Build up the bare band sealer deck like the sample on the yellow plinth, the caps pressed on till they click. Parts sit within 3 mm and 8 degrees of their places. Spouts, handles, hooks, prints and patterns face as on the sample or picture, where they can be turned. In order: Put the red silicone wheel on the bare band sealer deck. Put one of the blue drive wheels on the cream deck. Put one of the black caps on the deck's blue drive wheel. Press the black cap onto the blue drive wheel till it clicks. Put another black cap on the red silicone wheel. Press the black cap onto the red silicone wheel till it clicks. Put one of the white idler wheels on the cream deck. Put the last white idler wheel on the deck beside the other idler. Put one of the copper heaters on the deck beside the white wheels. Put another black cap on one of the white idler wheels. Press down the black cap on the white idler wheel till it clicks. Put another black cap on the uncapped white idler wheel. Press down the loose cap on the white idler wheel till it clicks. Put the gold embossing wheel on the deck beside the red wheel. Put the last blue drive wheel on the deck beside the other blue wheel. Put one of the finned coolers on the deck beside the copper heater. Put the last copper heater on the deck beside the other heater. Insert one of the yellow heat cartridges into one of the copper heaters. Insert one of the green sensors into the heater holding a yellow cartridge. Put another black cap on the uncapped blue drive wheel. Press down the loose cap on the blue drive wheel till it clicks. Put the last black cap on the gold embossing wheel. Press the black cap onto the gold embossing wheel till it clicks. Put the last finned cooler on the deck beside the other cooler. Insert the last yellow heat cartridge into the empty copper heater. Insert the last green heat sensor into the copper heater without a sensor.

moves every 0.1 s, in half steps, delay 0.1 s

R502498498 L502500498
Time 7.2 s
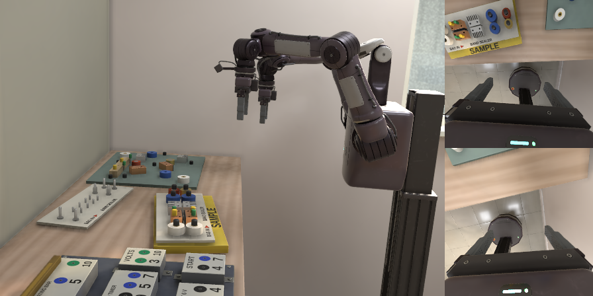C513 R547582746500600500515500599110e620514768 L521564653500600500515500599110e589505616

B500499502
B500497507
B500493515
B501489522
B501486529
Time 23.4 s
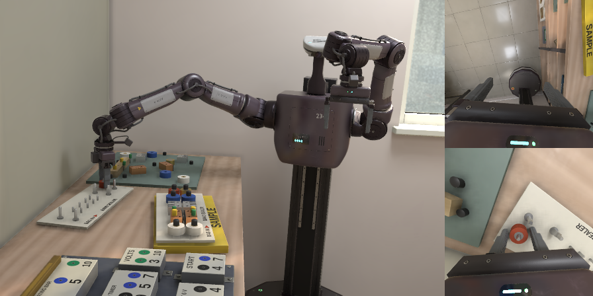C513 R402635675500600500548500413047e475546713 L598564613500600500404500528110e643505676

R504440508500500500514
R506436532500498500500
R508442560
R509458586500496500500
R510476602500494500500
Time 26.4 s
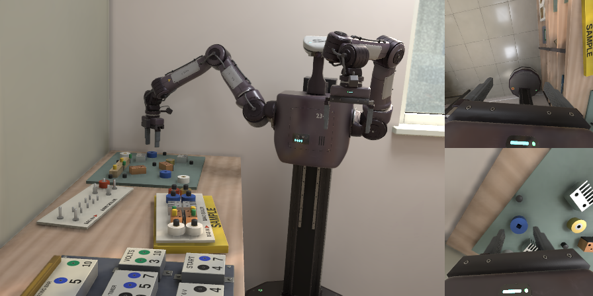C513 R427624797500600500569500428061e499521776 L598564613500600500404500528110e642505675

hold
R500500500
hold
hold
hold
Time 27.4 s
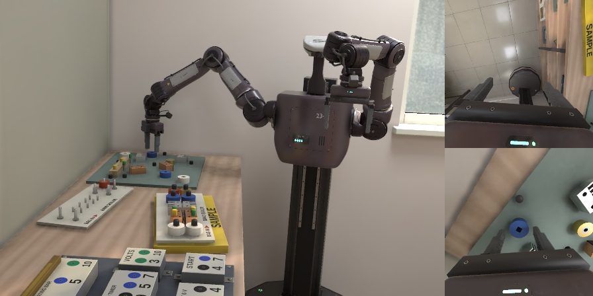C513 R427631797500600500569500428061e497523777 L598564613500600500404500528110e642505675

R504526500500500500500
R504514502
hold
hold
R502496500500500500496
hold
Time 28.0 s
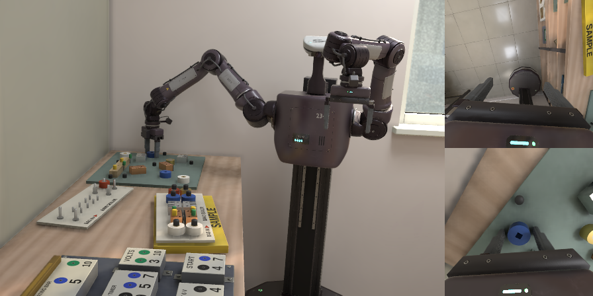C513 R427636797500600500569500428061e495526778 L598564613500600500404500528110e642505675

hold
hold
R502498502500500500496
hold
R502500502500500500496
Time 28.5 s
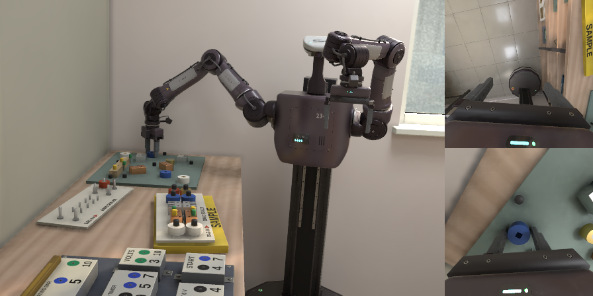C513 R427636797500600500569500428053e495526778 L598564613500600500404500528110e642505675

hold
R502498500500500500496
hold
R502498502500500500496
hold
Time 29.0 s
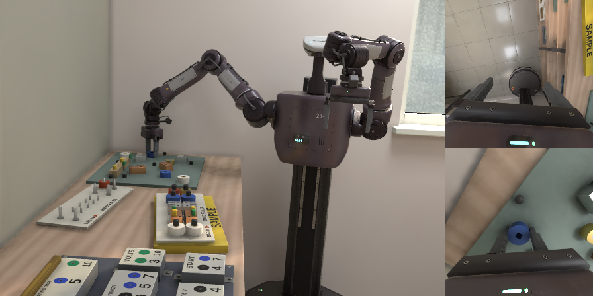C513 R427636797501600500569500428045e494526778 L598564613500600500404500528110e642505675

R502498502498500502496
hold
R504498500500500500500
hold
R502498500
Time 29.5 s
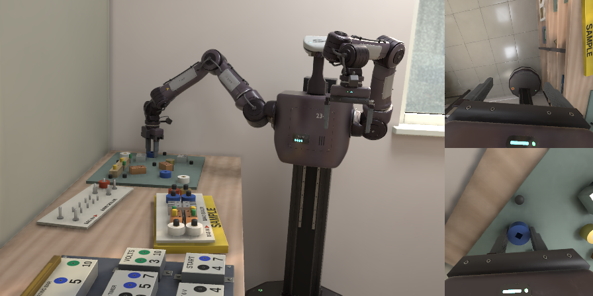C513 R427636797500600500569500428045e495526778 L598564613500600500404500528110e642505675

R502496502
R502484502
R502470502
R502454502
R502444498
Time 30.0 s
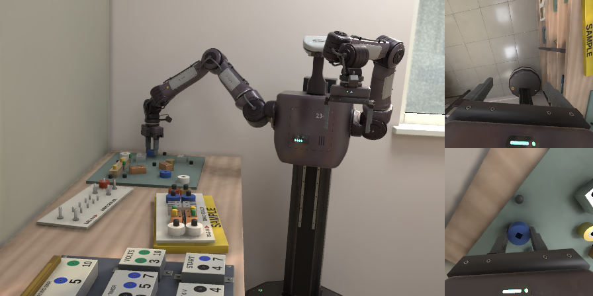C513 R427633797500600500569500428045e496525777 L598564613500600500404500528110e642505675

R497436484500498500500
R490438463500494500500
R480454433500488500500
R473472411500480500500e488492471
R472486402498474500500
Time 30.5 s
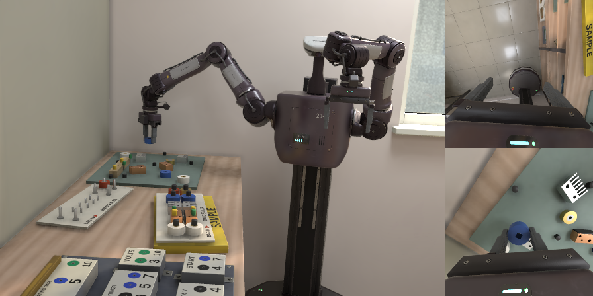C513 R425618789500600500573500431045e499518771 L598564613500600500404500528110e642505675

R472494400498472500500
R476498399500472500500
R478498397500472500500
R480498397498472500500
R480496397498472502500
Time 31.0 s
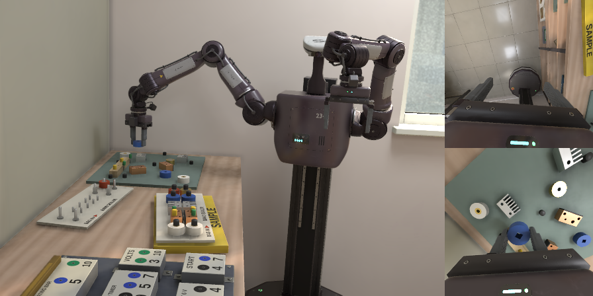C513 R417617760501600501588500453045e493517761 L598564613500600500404500528110e642505675

R482498397498472502500
R484498397500470500500
R486498397500470500500
R490498394498472500500
R492496396498472500500
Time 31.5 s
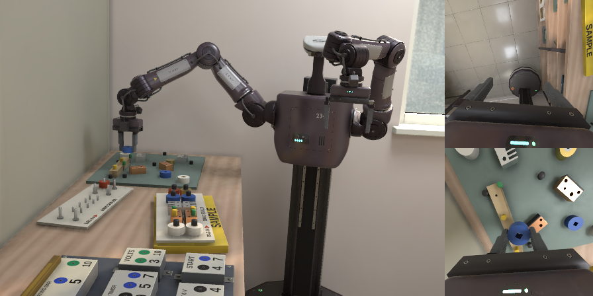C513 R411617731500600501598500479045e488519747 L598564613500600500404500528110e642505676

R492496396500472500500
R494496396500472502500
R496498396498472502500
R498496394498472500500
R500496396498472500500
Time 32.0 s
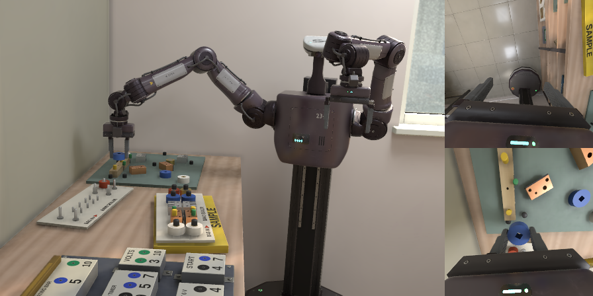C513 R409617702500600500600500506045e484523731 L598564613500600500404500528110e643505676

R502496396498470500500
R504498396498470500500
R508502395500474502500
R508508399500476502500
R509520411498482500500
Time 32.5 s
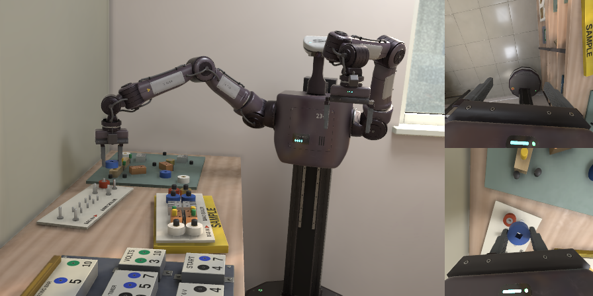C513 R409617672500600501595500532045e483531713 L598564613500600500404500528110e643505676

R508532429498490500500
R506532462
R503526488
R502512502
hold
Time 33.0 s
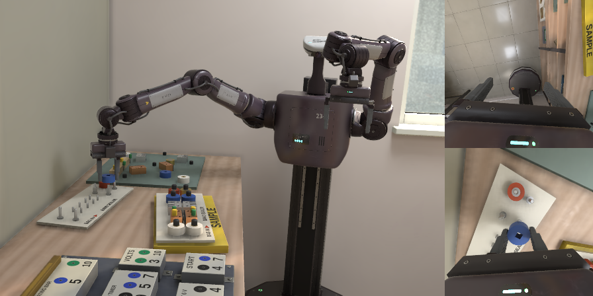C513 R410625656500600500591500541045e482541704 L598564613500600500404500528110e643505676

R504496502
hold
hold
hold
R504496504
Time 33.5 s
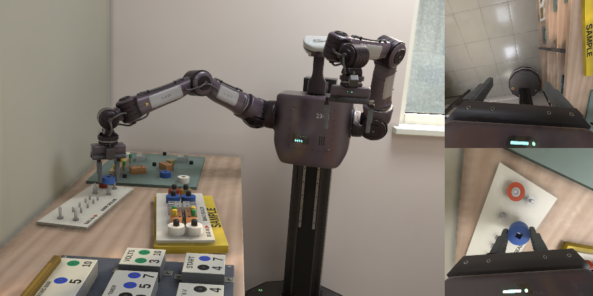C513 R410626656500600500591500541045e482542704 L598564613500600500404500528110e643505676

hold
hold
R504496502
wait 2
R502502502
R502506502
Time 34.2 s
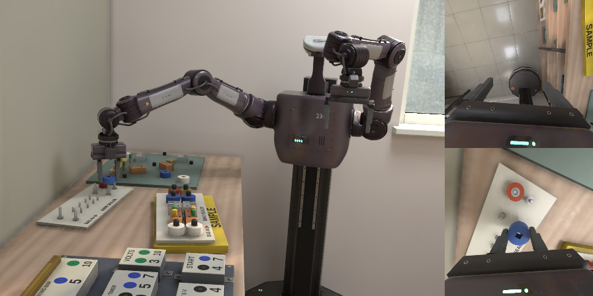C513 R410626656500600500591500541045e482541704 L598564613500600500404500528110e643505676

R502508502
R504506502
R504508502
R504510502
R502514502
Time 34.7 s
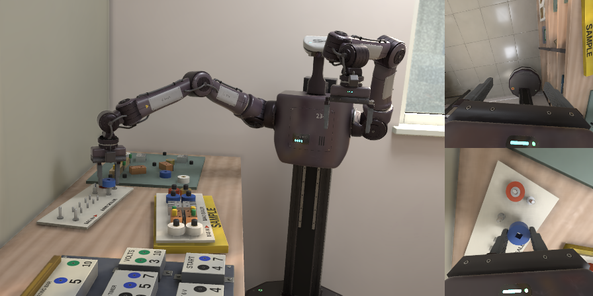C513 R410629656500600500591500541045e482543703 L598564613500600500404500528110e643505676

R502514502
hold
R504498502
hold
hold
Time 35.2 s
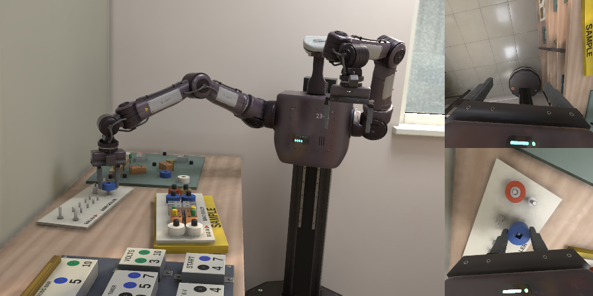C513 R410631656500600500591500541045e481544703 L598564613500600500404500528110e643505676

R504506502
R504514502
R504518502
R504516502500500500510
R504508502
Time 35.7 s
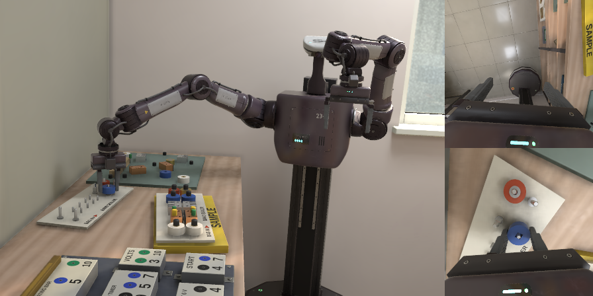C513 R410635656500600500591500541045e481545703 L598564613500600500404500528110e643505676

hold
hold
hold
hold
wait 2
R502484502
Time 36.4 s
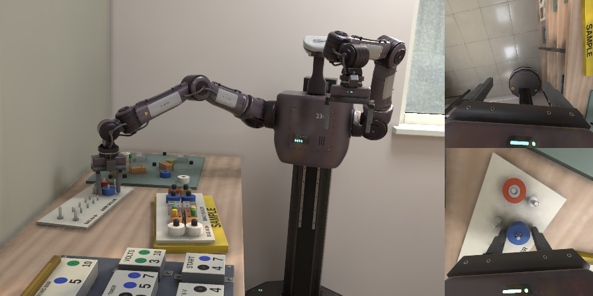C513 R410636656500600500591500541055e480546703 L598564613500600500404500528110e643505676

R502470502
R504452502
R502442508500500500496
R500438530500498500500
R495442556500496500500
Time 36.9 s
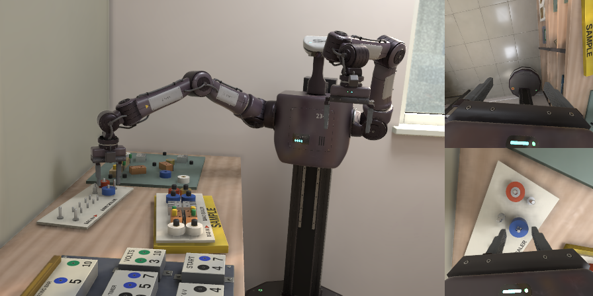C513 R410627656500600500591500541055e482542704 L598564613500600500404500528110e643505676

R493458583500492500500
R492476601500488500496
R492490607500484500500
R496494606500484500496
R498498606500484500500e501476550
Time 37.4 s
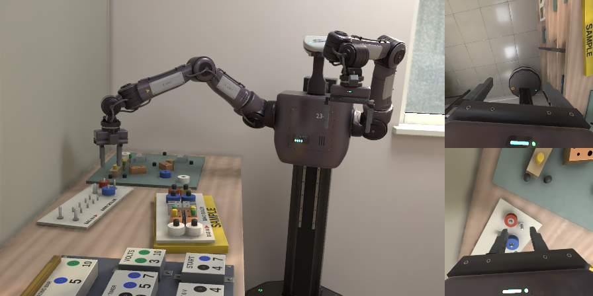C513 R407618679500600500587500549047e484529716 L598564613500600500404500528110e643505676

R503498608502484500496e501480550
R504498608502484500500e505482544
R506496608500482500496
R510496608500482500500
R512498605502484500497
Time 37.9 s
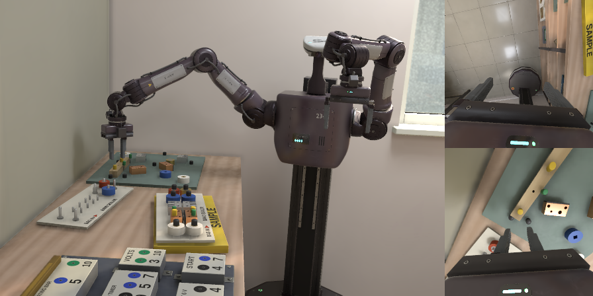C513 R407618708500600499578500562035e485522731 L598564613500600500404500528110e643505676

R516498605502484500500
R520498605500484500500
R522498605500484500500
R524498605500484500500
R528498604500484500500
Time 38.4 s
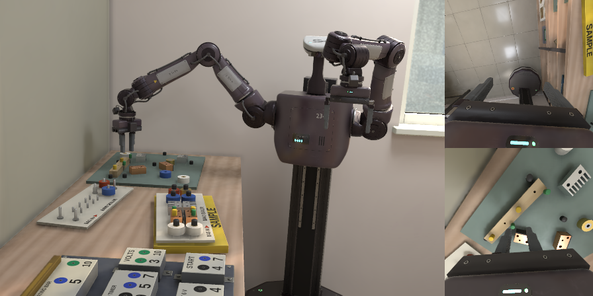C513 R411618737500600500567500574032e490517740 L598564613500600500404500528110e642505676

R532498604500484500500
R534498602502484500500
R536498600502484500500
R540498600500482500500e505498510
R544498600500482500500e496502498
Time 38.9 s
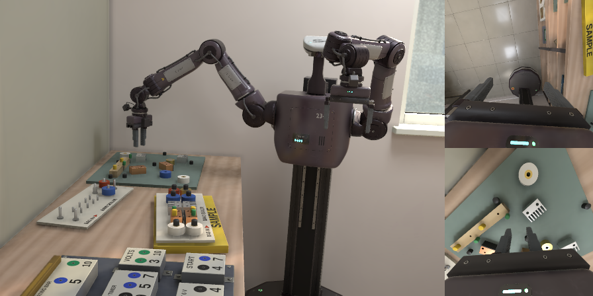C513 R419618766500600500555500584032e494514747 L598564613500600500404500528110e642505676

R546498599500484500500e487508491
R548500597500484500500e480516493
R550502595500484500500e474524498
R550506593500486500500e468530504
R549516583500490500500e462538508
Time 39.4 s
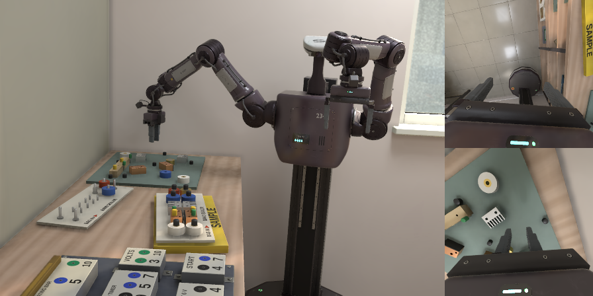C513 R432618792500600500541500591032e490517746 L598564613500600500404500528110e642505675

R544524569500494500500e460544508
R529526544e464542504
R513522521e472532500
R506512508
hold
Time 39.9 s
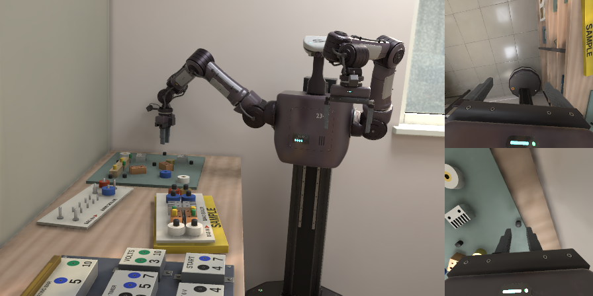C513 R440624808500600500536500593032e481527748 L598564613500600500404500528110e642505675

hold
hold
hold
hold
R500500500
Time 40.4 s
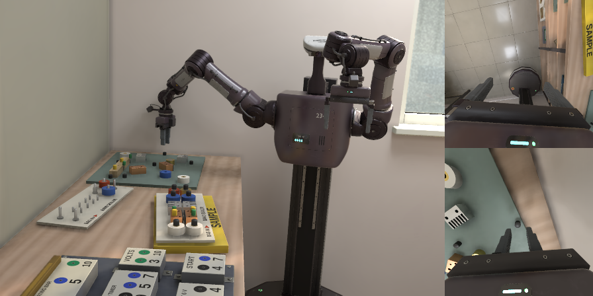C513 R441624808500600500536500593032e481527748 L598564613500600500404500528110e642505675

hold
R502500500
hold
hold
R502510500
R502524498
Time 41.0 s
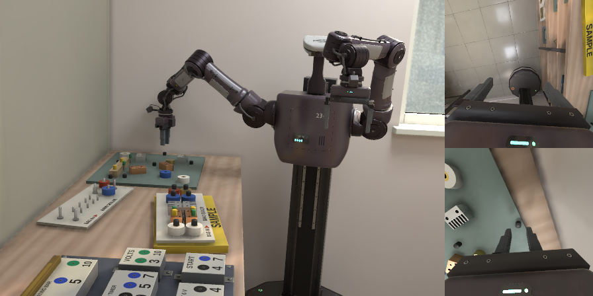C513 R440625808500600500536500593032e480527748 L598564613500600500404500528110e642505675

R502538498
R502546500
R504540502
R504528502
R502514502
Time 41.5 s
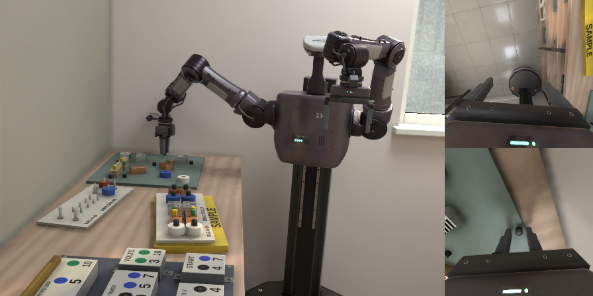C513 R441635807500600500536500593032e477532749 L597564613500600500404500528110e642505675

hold
hold
R502498500500500500496
hold
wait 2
R502498502500500500496
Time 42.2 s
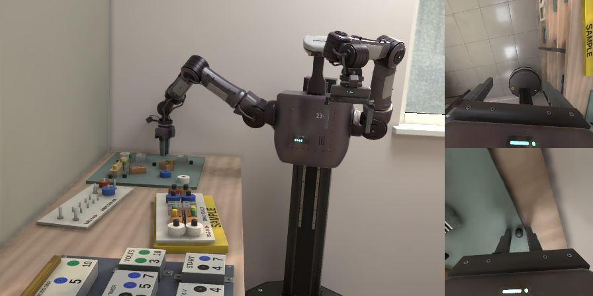C513 R440637807500600500536500593028e477533749 L598564613500600500404500528110e642505675

hold
R502498502500500500496
hold
R502498500500500502496
hold
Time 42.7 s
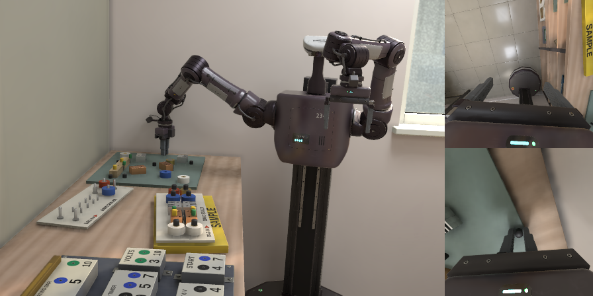C513 R440637807501600500536500593020e477533749 L598564613500600500404500528110e642505675

R502498502500500500496
hold
R502500502500500500496
hold
hold
R502486500
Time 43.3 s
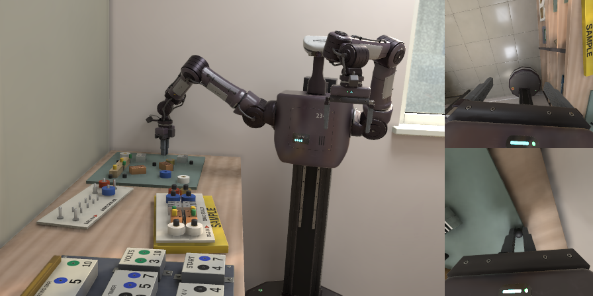C513 R440637807500600500536500593016e477533749 L598564613500600500404500528110e642505675

R502470500
R502452502
R502442498
R491436485
R480438463498502500500e510484471
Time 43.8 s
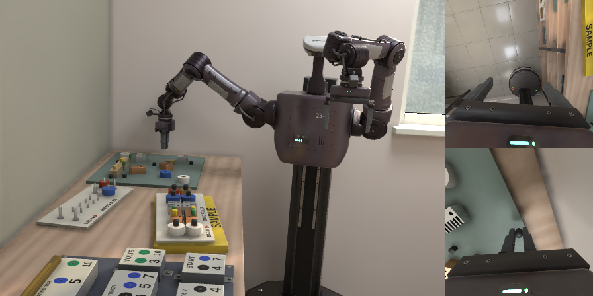C513 R440628807500600500536500593016e479528747 L598564613500600500404500528110e642505675

R464454438500506500500
R453474417500508500500
R450488407498508500500
R454494405498510500500
R456496404500512500500
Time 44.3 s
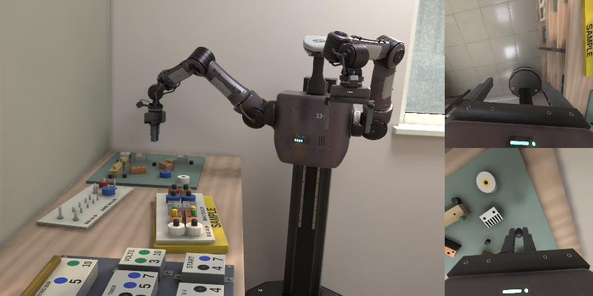C513 R430617788500600500541500591016e483524737 L598564613500600500404500528110e642505675

R458498404500512500500
R462498402500512502500
R464498400500510502500
R468498398498510500500
R470498398498512500500
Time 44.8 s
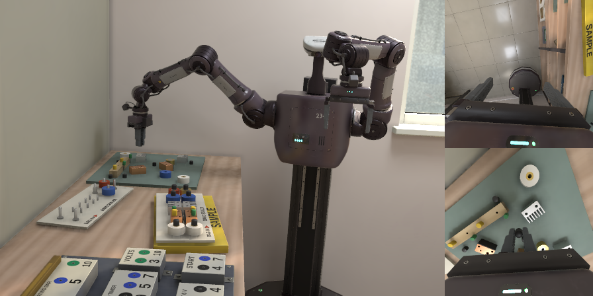C513 R418617761500600501551499586016e486522728 L598564613500600500404500528110e642505676

R474498397500512500500
R476496397500510502500
R480496397498510502500
R484498395498512500500
R486498395500512500500
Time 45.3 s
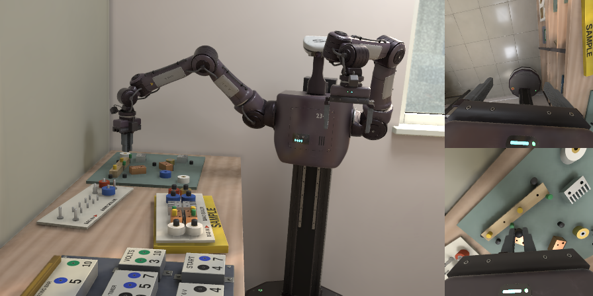C513 R410617732500600500560500580016e487522722 L598564613500600500404500528110e643505676

R490498394500510500500
R492496394498510502500
R496496394498512502500
R500496394500512500500
R502498394500510500500
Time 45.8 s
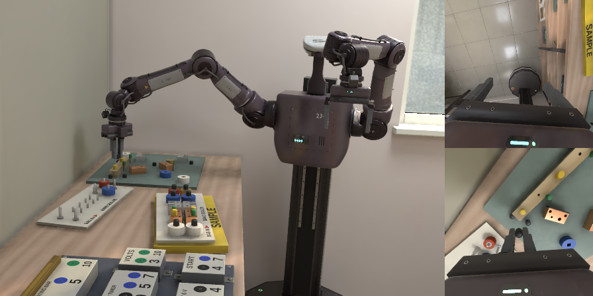C513 R407617702500600500568500573016e486525716 L598564613500600500404500528110e643505676

R504498394498510500500
R508500393498512502500
R512502395500510502500
R514508397500508500500
R515520411498506500500
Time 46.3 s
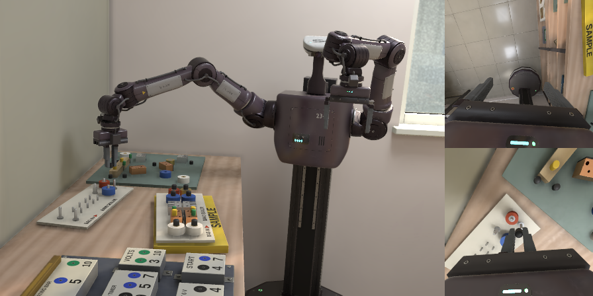C513 R408618672500600501575500566016e485533708 L598564613500600500404500528110e643505676

R512532431498504500500
R510532461
R505528488
R504514500
hold
